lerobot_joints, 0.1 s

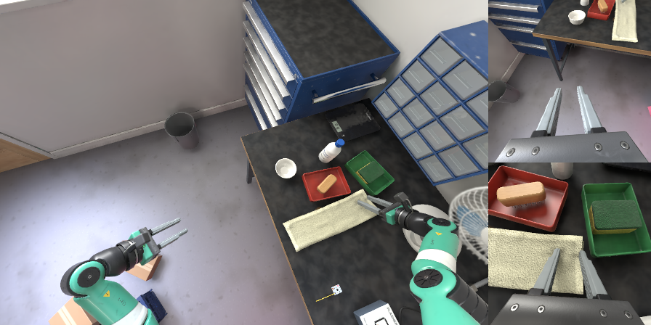R joints 54 43 23 -144 64 -93, 376 -497 770, 50 22 -84, 40 -92 -1, 38. L joints 38 -8 127 -134 110 -68, 273 206 898, 43 -52 -74, -77 -64 0, 30. Torso joints 301. Base. Head 0 69. Camera 256 0 1512, 36 0 -93, 0 -100 0
{"right_j1.pos": 53.9, "right_j2.pos": 43.1, "right_j3.pos": 23.3, "right_j4.pos": -143.7, "right_j5.pos": 63.9, "right_j6.pos": -92.9, "right_grip.pos": 47, "left_j1.pos": 37.8, "left_j2.pos": -7.6, "left_j3.pos": 127.0, "left_j4.pos": -134.5, "left_j5.pos": 110.1, "left_j6.pos": -68.2, "left_grip.pos": 38, "t1.pos": 301.1, "forward.pos": 0.0, "left.pos": 0.0, "turn_left.pos": 0.0, "pan.pos": -0.1, "tilt.pos": 68.8}

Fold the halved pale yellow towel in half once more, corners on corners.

{"right_j1.pos": 53.9, "right_j2.pos": 43.3, "right_j3.pos": 22.5, "right_j4.pos": -143.5, "right_j5.pos": 63.3, "right_j6.pos": -93.2, "right_grip.pos": 44, "left_j1.pos": 37.9, "left_j2.pos": -7.5, "left_j3.pos": 127.0, "left_j4.pos": -134.5, "left_j5.pos": 110.2, "left_j6.pos": -68.2, "left_grip.pos": 38, "t1.pos": 301.0, "forward.pos": 0.2, "left.pos": 0.1, "turn_left.pos": 0.0, "pan.pos": -0.1, "tilt.pos": 68.8}
